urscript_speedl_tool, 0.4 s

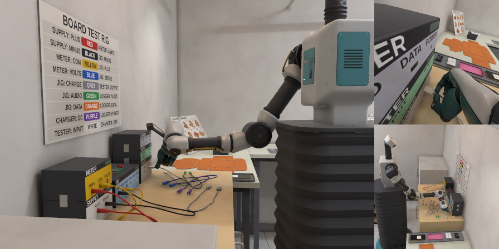R -131 295 1313, -43 90 6, 14 0 99, 0, tips 17 38 106, 19 53 109, 7 45 62, -10 42 56, -22 41 51. Base. Camera 1198, 0 8 100, 100 1 0

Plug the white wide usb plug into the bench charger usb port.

speedl(in_tool([-0.004, 0.001, 0.013, 0.00, 0.00, 0.00]), a=5)
rq_move(255)
set_thumb([0.000, 0.000, 0.000])
set_index([0.000, 0.000, 0.000])
set_middle([0.000, 0.000, 0.000])
set_ring([0.000, 0.000, 0.000])
set_little([0.000, 0.000, 0.000])
set_base([0.000, 0.000, 0.000])
